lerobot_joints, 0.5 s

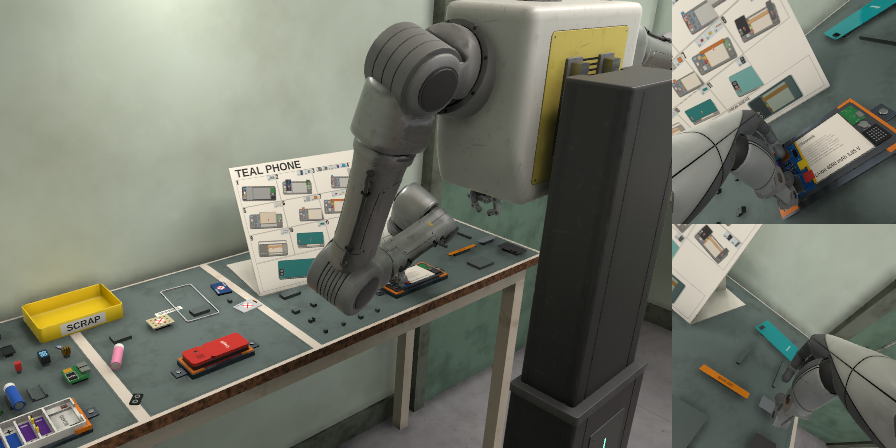R joints 3 86 -60 116 -7 -32 97, 422 -465 99, 0 0 -100, 100 -4 0, 8, tips 17 33 123, 18 68 124, 7 47 80, -11 44 71. L joints 19 5 -73 94 -9 -87 77, 411 -100 16, -14 -1 -99, -99 3 14, 11, tips 16 -29 122, 19 -66 118, 6 -46 80, -11 -43 71. Torso joints 900. Base. Camera -517 901 697, 69 -62 -37, -66 -75 2
{"right_j1.pos": 2.8, "right_j2.pos": 86.1, "right_j3.pos": -59.6, "right_j4.pos": 116.2, "right_j5.pos": -7.4, "right_j6.pos": -31.7, "right_j7.pos": 97.0, "right_grip.pos": 8, "right_thumb_x.pos": 16.7, "right_thumb_y.pos": 32.8, "right_thumb_z.pos": 122.7, "right_index_x.pos": 18.1, "right_index_y.pos": 67.9, "right_index_z.pos": 123.8, "right_middle_x.pos": 6.9, "right_middle_y.pos": 47.0, "right_middle_z.pos": 80.3, "right_ring_x.pos": -10.8, "right_ring_y.pos": 43.7, "right_ring_z.pos": 71.0, "left_j1.pos": 19.2, "left_j2.pos": 4.7, "left_j3.pos": -73.1, "left_j4.pos": 94.5, "left_j5.pos": -8.7, "left_j6.pos": -87.3, "left_j7.pos": 77.4, "left_grip.pos": 10, "left_thumb_x.pos": 16.2, "left_thumb_y.pos": -29.0, "left_thumb_z.pos": 121.9, "left_index_x.pos": 19.2, "left_index_y.pos": -65.6, "left_index_z.pos": 118.2, "left_middle_x.pos": 6.4, "left_middle_y.pos": -46.5, "left_middle_z.pos": 79.6, "left_ring_x.pos": -10.6, "left_ring_y.pos": -43.3, "left_ring_z.pos": 70.9, "t1.pos": 900.1, "forward.pos": 0.0, "left.pos": 0.0, "turn_left.pos": 0.0}

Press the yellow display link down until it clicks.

{"right_j1.pos": 2.9, "right_j2.pos": 86.3, "right_j3.pos": -59.6, "right_j4.pos": 116.6, "right_j5.pos": -7.2, "right_j6.pos": -31.9, "right_j7.pos": 97.0, "right_grip.pos": 8, "right_thumb_x.pos": 16.3, "right_thumb_y.pos": 32.7, "right_thumb_z.pos": 122.7, "right_index_x.pos": 17.6, "right_index_y.pos": 68.3, "right_index_z.pos": 123.7, "right_middle_x.pos": 6.9, "right_middle_y.pos": 47.0, "right_middle_z.pos": 80.3, "right_ring_x.pos": -10.8, "right_ring_y.pos": 43.7, "right_ring_z.pos": 71.1, "left_j1.pos": 19.8, "left_j2.pos": 4.9, "left_j3.pos": -73.0, "left_j4.pos": 97.2, "left_j5.pos": -7.0, "left_j6.pos": -90.6, "left_j7.pos": 76.7, "left_grip.pos": 18, "left_thumb_x.pos": 16.1, "left_thumb_y.pos": -30.0, "left_thumb_z.pos": 122.2, "left_index_x.pos": 15.5, "left_index_y.pos": -81.4, "left_index_z.pos": 129.4, "left_middle_x.pos": 6.4, "left_middle_y.pos": -46.7, "left_middle_z.pos": 79.9, "left_ring_x.pos": -10.6, "left_ring_y.pos": -43.4, "left_ring_z.pos": 70.4, "t1.pos": 898.6, "forward.pos": 0.0, "left.pos": -0.1, "turn_left.pos": 0.0}
